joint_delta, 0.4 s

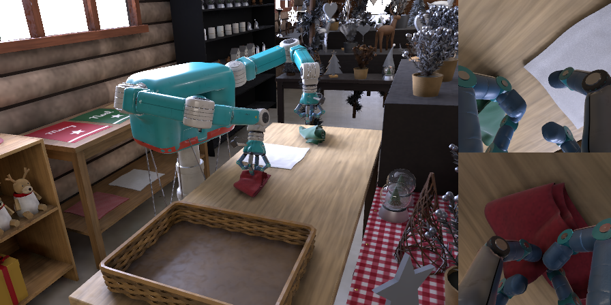R joints 91 10 -90 87 80 -98 -17, 397 -19 852, 18 -40 -90, -35 83 -44, 2, tips 0 0 114, 19 0 91, 0 16 122, -19 0 91. L joints 78 95 -78 122 -81 78 -23, 370 394 952, 0 0 -100, 40 -92 0, 37, tips 0 27 120, 19 0 91, 0 -23 123, -19 0 91. Torso joints 417. Base. Camera 1272 -970 1445, -67 65 -36, 71 70 -7

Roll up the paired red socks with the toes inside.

R501499501499501500500522t500488504i500500500m500511501r500500500 L500500500500500500500501t500499500i500500500m500500500r500500500 B500500500
